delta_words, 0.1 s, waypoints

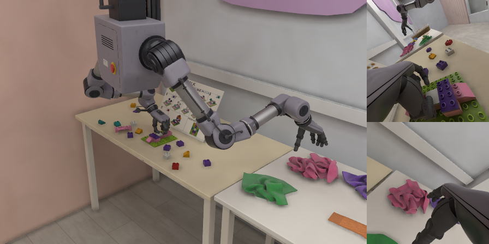R 519 714 1362, 0 100 0, 86 0 51, 96, tips 15 -12 123, 26 105 124, 5 106 125, -16 106 122, -40 102 103. L -112 897 1827, 10 98 -16, -79 17 58, 15, tips 15 -25 107, 23 -67 109, 5 -43 74, -11 -40 66, -27 -38 60. Base. Camera 910, 0 41 91, 100 -1 0

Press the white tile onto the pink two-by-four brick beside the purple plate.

R left 1 near 1 L down 4 near 4 tipaway 0 open 8t499509503i500500500m500500500r500500500l500500500 B501500500
